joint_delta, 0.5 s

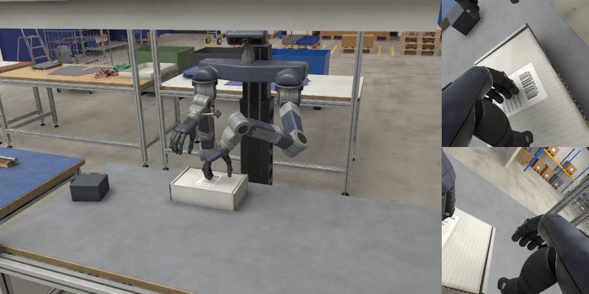R joints -24 33 5 121 154 101 -169, 499 -132 162, 31 -5 -95, 94 -15 31, 60, tips 15 10 124, 21 84 125, 4 84 125, -12 85 122, -27 87 109. L joints 14 68 -49 67 72 -95 -44, 547 42 102, -2 14 -99, -10 99 14, 61, tips 14 -9 125, 21 -84 125, 4 -85 126, -13 -85 122, -27 -87 110. Torso joints 489. Base. Camera 1872 579 793, -86 -34 -37, -36 93 -3

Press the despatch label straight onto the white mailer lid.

R520490496556408524515500t500500500i500500500m500500500r500500500l499500500 L528450489590483491538499t500500500i500500500m499501500r500500500l500500500 B500500500
